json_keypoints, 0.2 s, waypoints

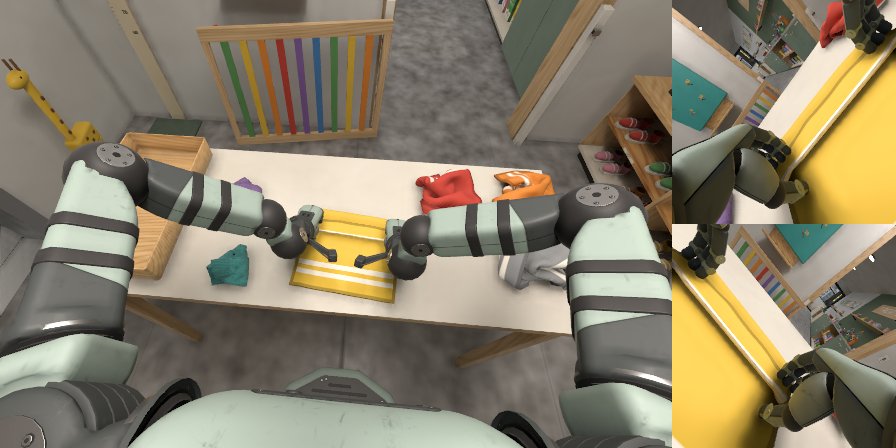R 493 -94 22, 17 0 -99, 98 -5 17, 37, tips 13 14 105, 18 64 105, 4 63 105, -11 62 102. L 512 92 23, 17 -2 -99, -98 13 -17, 37, tips 13 -14 104, 18 -64 105, 4 -63 105, -11 -63 102. Base. Head 5 58. Camera 124 6 686, 52 5 -85, 9 -100 0
{"right": {"points": [472.5, -93.7, 140.6, 464.9, -92.2, 17.6, 520.6, -94.9, 27.1], "thumb": [12.6, 14.3, 104.6], "index": [17.7, 64.1, 104.9], "middle": [3.6, 62.9, 105.1], "ring": [-10.6, 62.5, 102.2]}, "left": {"points": [491.9, 94.4, 141.6, 484.6, 95.9, 18.6, 539.8, 88.5, 28.2], "thumb": [12.6, -14.3, 104.2], "index": [17.5, -63.9, 105.1], "middle": [3.6, -63.2, 105.2], "ring": [-10.5, -62.9, 102.1]}, "base": [0.0, 0.0, 0.000], "head": [0.089, 1.014]}

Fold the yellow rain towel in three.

{"right": {"points": [471.2, -93.0, 141.6, 457.0, -91.0, 19.2, 513.1, -93.7, 25.6], "thumb": [12.6, 15.3, 104.6], "index": [17.8, 64.2, 104.7], "middle": [3.4, 63.9, 105.0], "ring": [-10.8, 64.5, 102.1]}, "left": {"points": [489.6, 94.2, 142.7, 475.5, 96.2, 20.2, 531.4, 88.8, 26.8], "thumb": [12.7, -15.1, 104.4], "index": [17.6, -64.3, 104.9], "middle": [3.1, -63.7, 105.3], "ring": [-11.0, -64.5, 101.7]}}
